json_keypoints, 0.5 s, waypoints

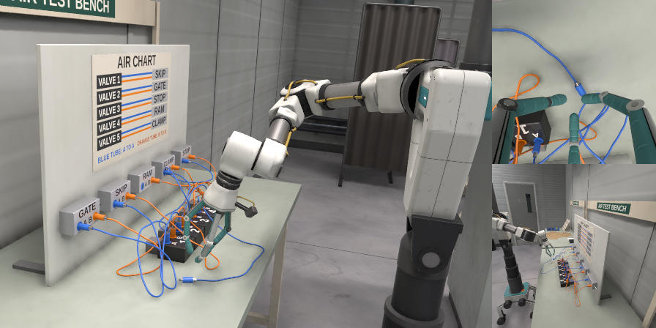R 512 -74 77, 31 -1 -95, 58 80 18, 26, tips 0 -19 199, 17 10 199, -17 10 199. Base. Camera 183 948 607, 21 -94 -26, -97 -23 7
{"arm": {"points": [474.6, -72.4, 191.3, 498.3, -92.3, 73.1, 525.0, -55.7, 81.2], "thumb": [0.0, -19.4, 199.4], "index": [16.7, 9.9, 199.5], "middle": [-16.6, 9.9, 199.0]}, "base": [0.0, 0.0, 0.000]}

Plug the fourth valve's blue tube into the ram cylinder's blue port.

{"arm": {"points": [474.6, -67.9, 134.9, 498.3, -89.0, 16.9, 526.1, -52.7, 25.1], "thumb": [0.0, -19.3, 199.4], "index": [16.9, 10.1, 199.5], "middle": [-16.9, 9.6, 199.1]}}
